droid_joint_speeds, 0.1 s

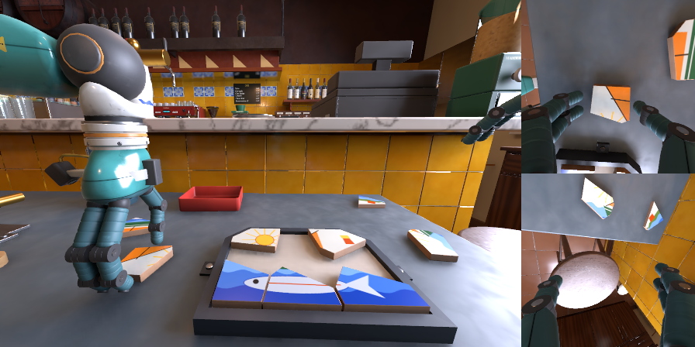R joints 32 92 11 131 77 -94 36, 441 -383 159, 41 -15 -90, 90 24 37, 126, tips 0 -75 146, 12 74 147, -12 74 147. L joints 87 69 -65 127 -98 88 81, 401 176 24, 1 1 -100, 100 4 1, 70, tips 0 44 145, 12 -43 146, -12 -43 146. Torso joints 403. Base. Camera 192 2 184, 98 2 -21, 2 -100 0

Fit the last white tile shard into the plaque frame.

[0.00, 0.00, 0.00, 0.00, 0.00, 0.00, 0.00, 0.00, 0.000, 0.000, 0.000, 0.000, 0.000, 0.000, 0.000, 0.000, 0.000, -0.05, -0.02, -0.03, -0.01, -0.07, -0.03, 0.00, 0.52, 0.000, 0.000, 0.000, 0.000, 0.000, 0.000, 0.000, 0.000, 0.000, 0.000, 0.000, 0.000, 0.00]
